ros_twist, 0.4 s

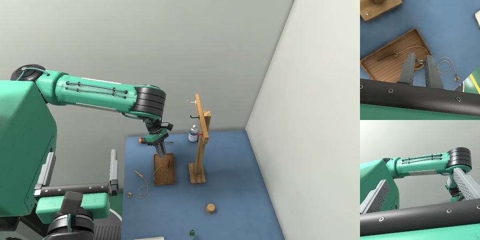R 367 -111 1553, -15 99 -7, 99 14 -9, 110. L 498 282 959, 28 -50 -82, -60 -76 26, 17. Camera 550 -372 1983, 3 65 -76, 100 0 4

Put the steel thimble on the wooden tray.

right_twist: {linear: {x: 0.000, y: -0.001, z: 0.000}, angular: {x: 0.00, y: 0.00, z: 0.00}}
right_gripper: {position: 0.110}
left_twist: {linear: {x: -0.013, y: 0.041, z: -0.164}, angular: {x: 0.09, y: 0.02, z: 0.37}}
left_gripper: {position: 0.015}
